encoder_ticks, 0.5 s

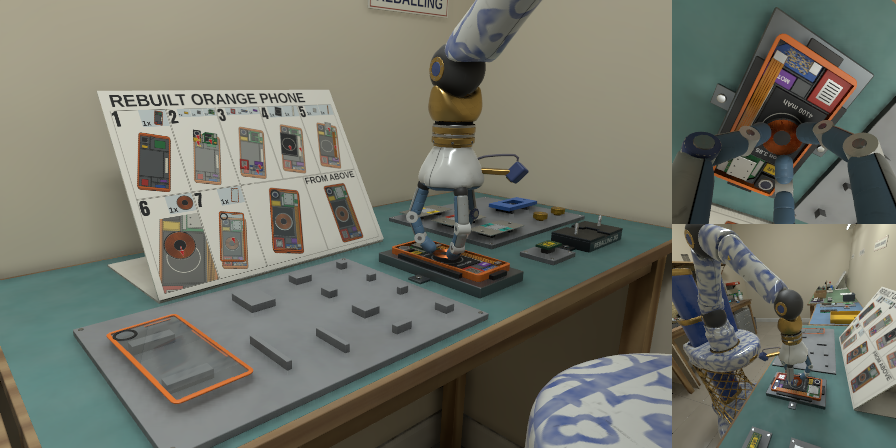R joints 12 31 9 101 -7 48 -103, 529 -39 36, 0 -1 -100, -24 97 -1, 29, tips 0 -22 146, 19 11 146, -20 12 146. Torso joints 432. Camera -64 429 265, 87 -42 -26, -43 -90 0
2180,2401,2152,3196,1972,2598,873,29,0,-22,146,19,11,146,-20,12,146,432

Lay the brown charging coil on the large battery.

2179,2408,2151,3199,1970,2589,875,14,0,-19,145,14,8,144,-15,9,144,432
